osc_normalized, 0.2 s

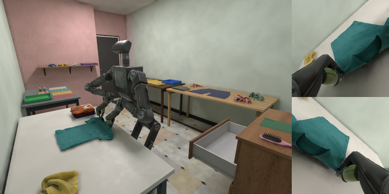R 256 -126 826, 7 -1 -100, 100 -1 7, 0, tips 14 40 125, 16 53 126, 6 45 63, -10 43 56, -22 42 51. L 259 116 831, 7 1 -100, -100 0 -7, 0, tips 14 -41 124, 17 -52 126, 7 -45 63, -10 -43 56, -22 -42 51. Base. Camera 642 1142 1370, -57 -78 -27, -81 59 -2

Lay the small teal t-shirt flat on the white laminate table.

[-0.058, -0.002, -0.074, -0.002, -0.071, 0.001, 1.00, 0.000, 0.000, 0.000, 0.000, 0.000, 0.000, 0.000, 0.000, 0.000, 0.000, 0.000, 0.000, 0.000, 0.000, 0.000, -0.085, 0.001, -0.085, -0.004, -0.071, -0.002, 1.00, 0.000, 0.000, 0.000, 0.000, 0.000, 0.000, 0.000, 0.000, 0.000, 0.000, 0.000, 0.000, 0.000, 0.000, 0.000, 0.000, 0.000, 0.000]
